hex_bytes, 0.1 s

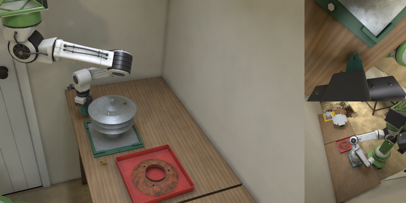R -305 1024 1296, 0 100 0, -33 0 -95, 2. Base. Camera 1044, 4 58 81, 100 -6 0

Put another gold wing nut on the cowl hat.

8007FE74A800800800FFB800800800
